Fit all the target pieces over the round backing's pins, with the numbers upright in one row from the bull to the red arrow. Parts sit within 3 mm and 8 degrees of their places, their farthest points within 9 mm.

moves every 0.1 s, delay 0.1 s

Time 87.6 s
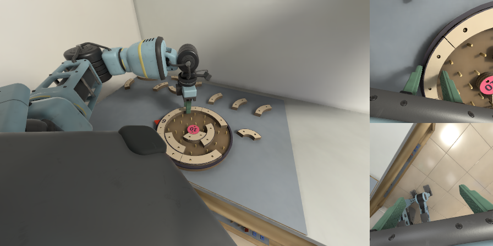C547 R594561194499600500546500411110e594528120 L503594353500600500516500401035e427541346 E552547

L500487501
L500486502
L499489504500502500508
L495494515500507500500
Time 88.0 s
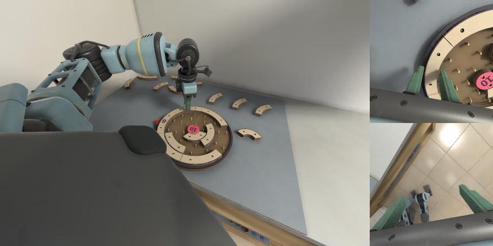C547 R594561194500600500546500411110e594528120 L503589354500600500516500401032e427540346 E552547

L491498528500512500500e495495499
L488500537500515500500e497496499
L487499542500518500500
L486500543500519500500
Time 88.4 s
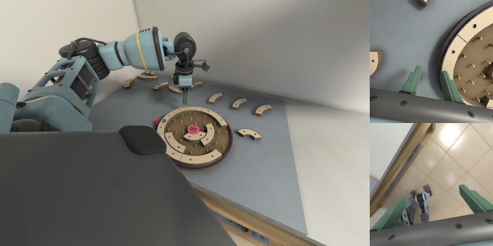C547 R594561194500600500546500411110e594528120 L500588364500600500500500400040e426538345 E552547

L487500544501519500500
L487501544501519500500
L487501543501519500500
L487502542501518500500
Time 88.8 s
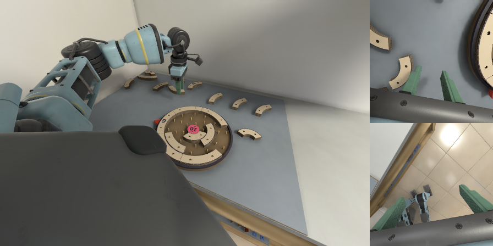C547 R594561194500600500546500411110e594528120 L494587383500600499472499404040e428539346 E552547

L488502538501516500500
L492502526501512500500
L496501514501507500500
L499500506
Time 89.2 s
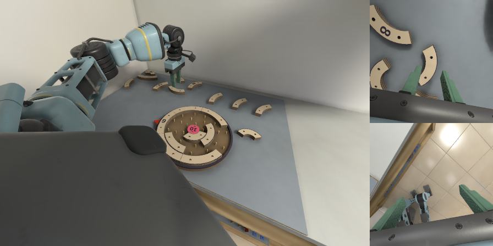C547 R594561194500600500546500411110e594528120 L489588399500600500451500413040e433539347 E552547

hold
L500500500
hold
L499501499
L498504498
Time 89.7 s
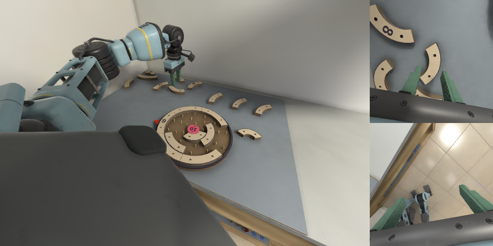C547 R594561194500600500546500411110e594528120 L489588400500600500449500414040e434539347 E552547

L496509497500501500500
L497513497
L498514498
L499516499
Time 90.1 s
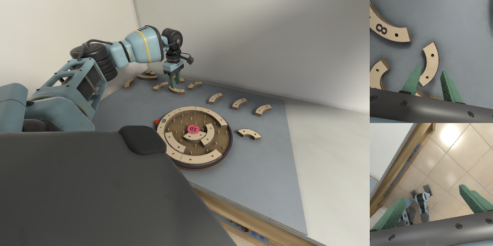C547 R594561194500600500546500411110e594528120 L488592399500600500448501415040e432540347 E552547

L500517499
L500512500
L500506500
L500502500
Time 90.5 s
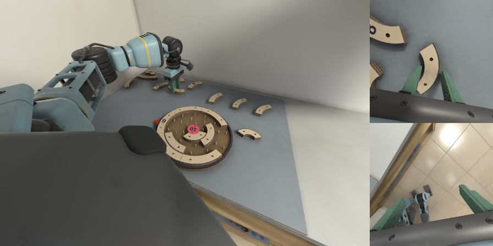C547 R594561194500600500546500411110e594528120 L487598399500600500448500415040e431542347 E552547

hold
L500500500500500500486
hold
hold
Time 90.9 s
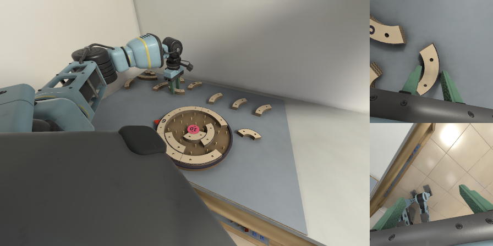C547 R594561194500600500546500411110e594528120 L487599399500600500448501415037e431543347 E552547

hold
L500499500
L500493500500500500496
L500484500e500492500
L500474500
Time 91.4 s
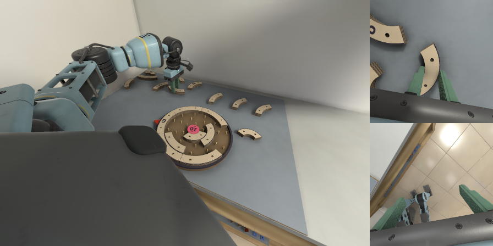C547 R594561194500600500546500411110e594528120 L487597399500600500448500415028e431542347 E552547

L500469497
L502478487500499501500
L504491475
L507498461499498500500
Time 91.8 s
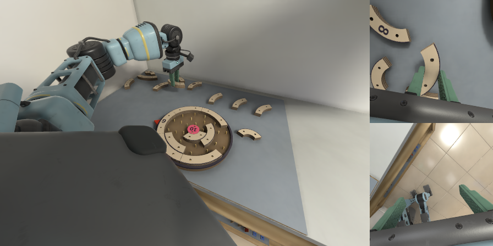C547 R594561194500600500546500411110e594528120 L488587397500600500448500414028e430539346 E552547

L508500450499497500500
L509500445499497500500
L509500445499497500500
L509501446499497500500
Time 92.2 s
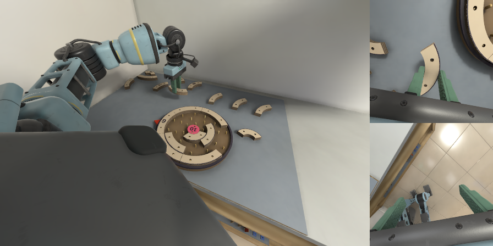C547 R594561194499600500546500411110e594528120 L491586377500600501451500413028e422540344 E552547

L509501446499496500500
L509500445499496500500e497497499
L509500445499497500500e501497501
L510500445499497499500e506498502
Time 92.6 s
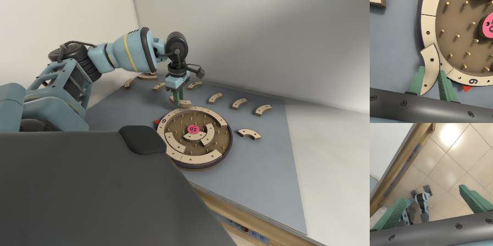C547 R595562194500600500546500411110e594528120 L495587353499600500456500410028e420540343 E552547

L509501445499497500500e512499504
L509501446499497500500e517497505
L509502446499497500500e520495507
L510503446499497500500
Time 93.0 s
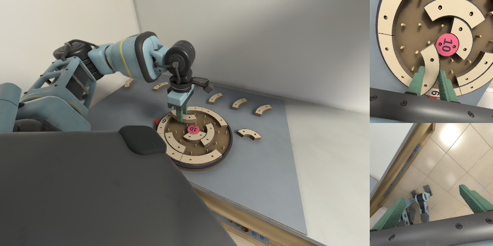C547 R594561194500600500546500411110e594528120 L499587330500600500460500408028e424539345 E552547

L509504450500497500500
L507504462
L504503476499499500500
L502501489
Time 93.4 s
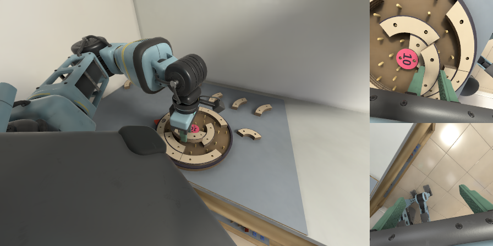C547 R594561193500600500546500411110e594528120 L502587309500600501464501407028e436536347 E552547

hold
L500500500
hold
hold
L501502501500499500500
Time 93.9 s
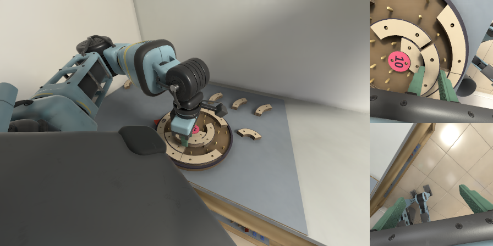C547 R594561193500600500546500411110e594528120 L502588306500600500464500407028e438536348 E552547

L502503502
L501504502500499500500
L500506501
L500508500
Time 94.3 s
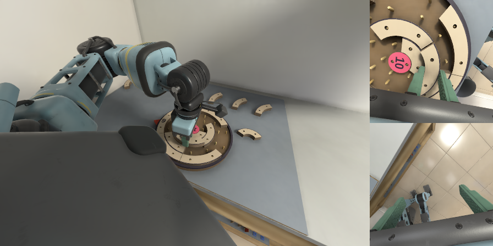C547 R594561193500600500546500411110e594528120 L503589307500600500466500406028e438537348 E552547

L500509500
L500509500
L500510500
L500510500
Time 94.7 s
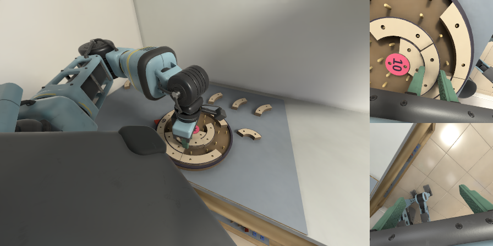C547 R594561194500600500546500411110e594528120 L503592307500600500466500406028e438538348 E552547

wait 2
L500504500
L500500500500500500510
L500499500500500500504
hold
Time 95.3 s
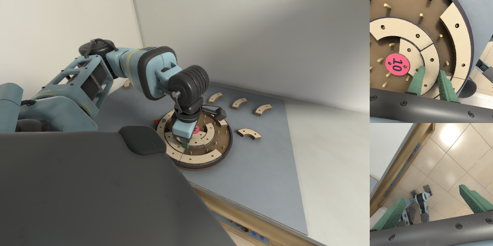C547 R594561193499600500546500411110e594528120 L503591307500600500466500406031e438538348 E552547

hold
L500499500
L500494500
L500489500
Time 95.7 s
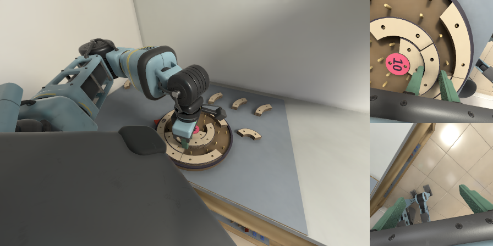C547 R594561193500600500546500411110e594528120 L503591307500600500466500406032e438538348 E552547

L500491500
hold
hold
L500500500500500500480
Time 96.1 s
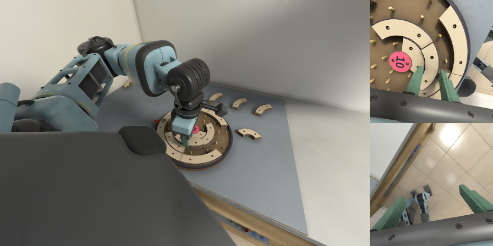C547 R594561193500600500546500411110e594528120 L503588307500600500466500406032e438537348 E552547

hold
hold
hold
L500501500
L500504500
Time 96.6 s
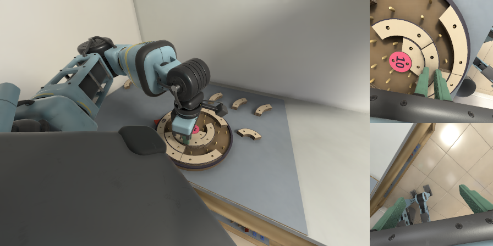C547 R594561193500600500546500411110e594528120 L503588307500600500466500406012e438537348 E552547

L500508500
L500509500e499499500
L500509500e497500501
L500509500
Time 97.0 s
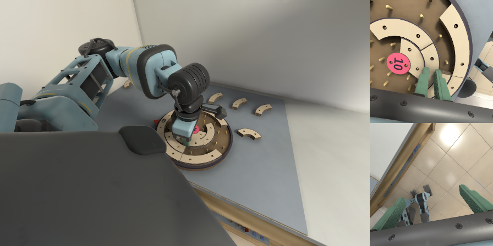C547 R594561194500600500546500411110e594528120 L503591307500600500466500406012e438538348 E552547

L500509500
hold
hold
L500502500
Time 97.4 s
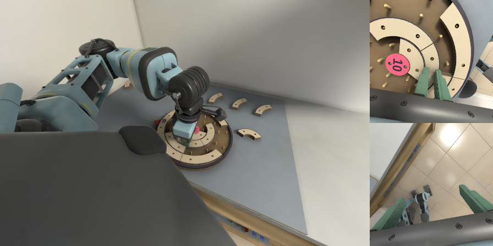C547 R594561194500600500546500411110e594528120 L503592307500600500466500406012e439538348 E552547

L500495501
L500488502
L500485505500498499528
L501491518500494499500
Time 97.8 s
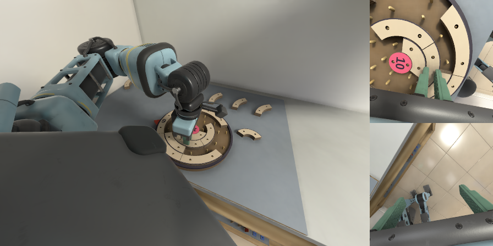C547 R594561194500600500546500411110e594528120 L503589307500600500466500406013e438537348 E552547

L503497533501490499500
L504500545501487499500
L505500552502485498500
L504500554502484498500
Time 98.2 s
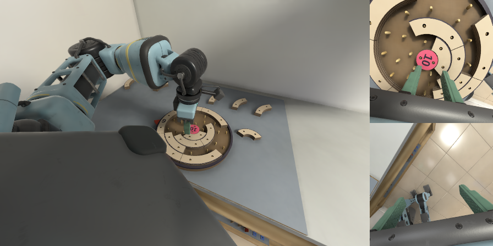C547 R594561194500600500546500411110e594528120 L504587323501600501482501402040e432538347 E552547

L504500555502483498500e490498498
L505500555502483498500
L505499555502484498500
L505500555501484498500
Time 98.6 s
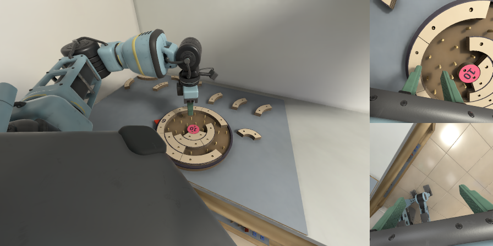C547 R594561193500600500546500411110e594528120 L506587347504600504507504400040e428538346 E552547

L505500555501483498500
L505500556502483497500
L505500555502484497500
L506500555502484497500
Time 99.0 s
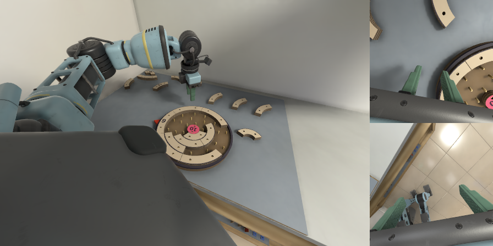C547 R594561194500600500546500411110e594528120 L508587371506600506532504405040e431538347 E552547

L506500555501483497500
L506500555501483497500e526496503
L506501554501484497500
L505502550501486497500
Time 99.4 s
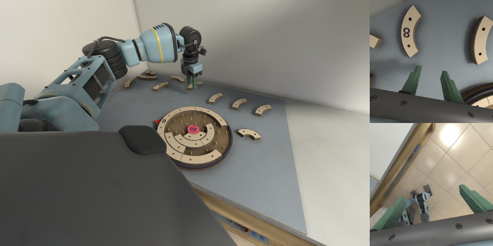C547 R595562194500600500546500411110e594529120 L510588395508599509555503416040e440539348 E552547

L505503545501487498500
L505501533501490498500
L504501520501494499500
L502500510501497499500
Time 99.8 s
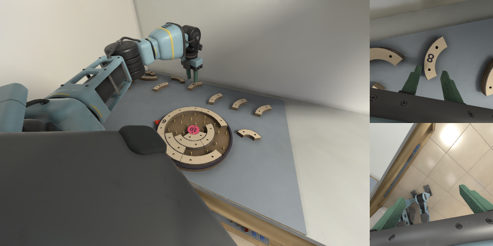C547 R595562194500600500546500411110e594529120 L512589412509599510568501427040e456539348 E552547

hold
L501500500501500500500
hold
hold
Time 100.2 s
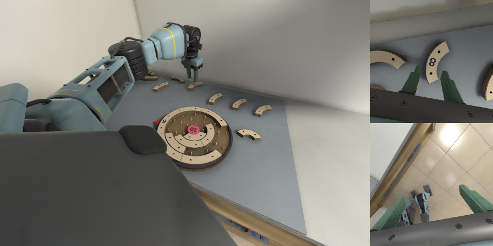C547 R595562194500600500546500411110e594529120 L512589414509599512570502428040e458539348 E552547

L501503501
L501508501499500499500
L502512501
L501515501499500499500
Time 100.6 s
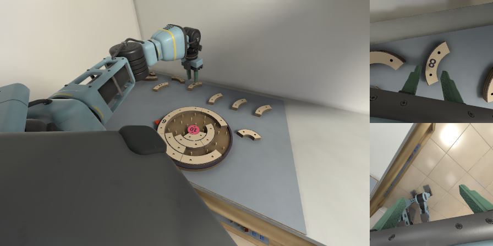C547 R595562194500600500546500411110e594529120 L512591414510599511570501428040e459540348 E552547

L502517501
L501519502
L502515502
L501508501
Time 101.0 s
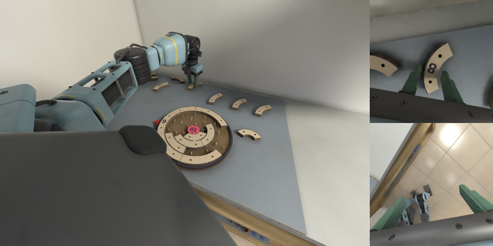C547 R595562194500600500546500411110e594529120 L513599415511599510570500428040e461543348 E552547

L501502500
hold
L500500500500500500485
hold
hold
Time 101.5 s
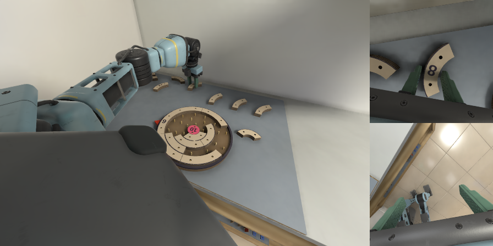C547 R595562194500600500546500411110e594529120 L513600415511599510570500428037e461544348 E552547

hold
L500498500
L500492500
L500482500
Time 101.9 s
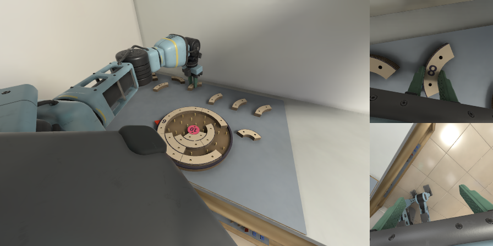C547 R595562194500600500546500411110e594529120 L513600415511599510570500428027e461544348 E552547

L499469500
L499464498
L498474491500499500500
L496488482500497500500
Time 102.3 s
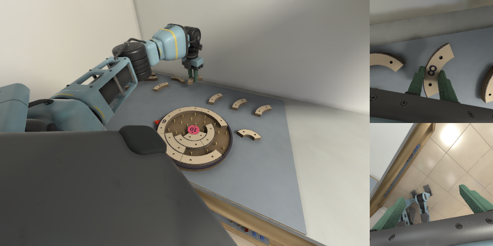C547 R595562194500600500546500411110e594529120 L513588415511599510570500428027e461539348 E552547

L493497472499495500500
L491499465499493500500
L490500458500492500500
L489500451500491500500
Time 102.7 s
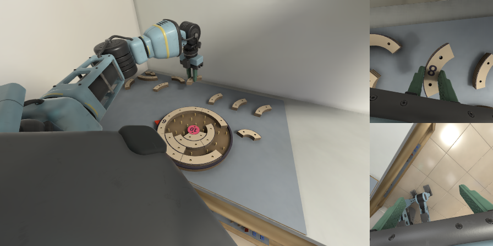C547 R595562194499600500546500411110e594529120 L511585403510599511575500433027e447538348 E552547

L488501447499491500500
L487501446498490500500e468499494
L488500447499490500500
L488500446499490500500
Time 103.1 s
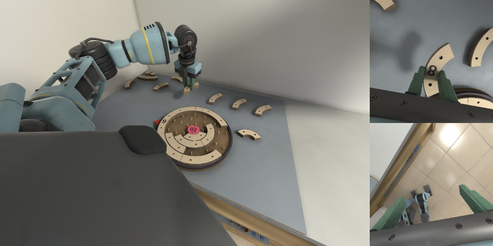C547 R595562194499600500546500411110e594529120 L505585381508599513583500444027e430539346 E552547

L488500446499490500500
L488501446499490500500
L488502446499491500500
L487503446499490500500
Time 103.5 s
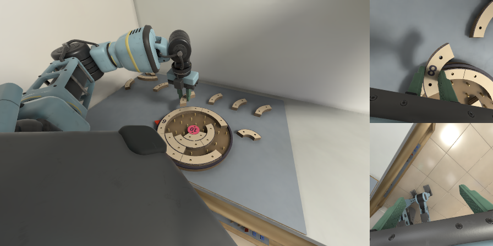C547 R595562194499600500546500411110e594529120 L500585358506599514590500457027e421539344 E552547

L488504447499490500500
L488507448499491500500
L491509457499492500500
L494507471499494501500
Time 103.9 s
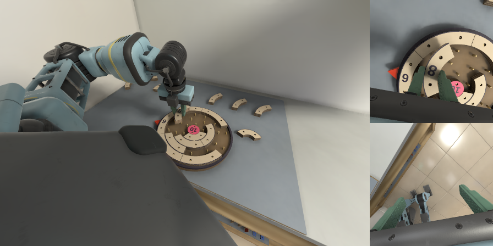C547 R595562194500600500546500411110e594529120 L494587335505599515596500471027e417540342 E552547

L497503485
L499501494
hold
hold
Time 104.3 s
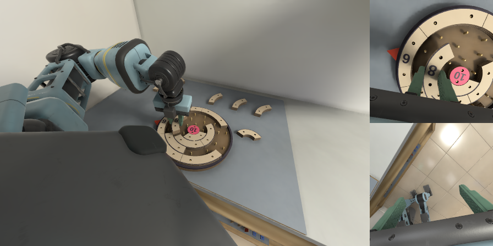C547 R595562194500600500546500411110e594529120 L493588327503599515597500476027e418540343 E552547

L501502500
L501504499500499500500
L501507499
L500510500
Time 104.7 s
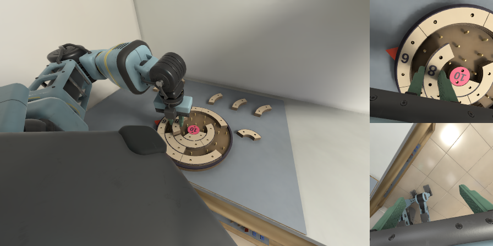C547 R595562194500600500546500411110e594529120 L493590327503599515597500477027e419541343 E552547

L500510500
Re499500500 L500510500e498499499
L500510500
L500510500
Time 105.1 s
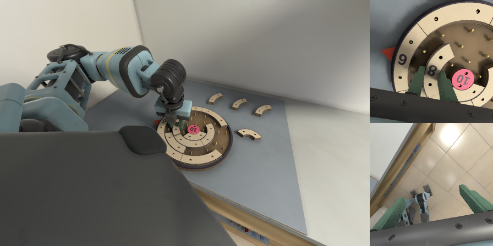C547 R594561194499600500546500411110e594528120 L493593327503599515597500477027e418540343 E552547

L500510500
L500509500
L500509500499500500500
hold
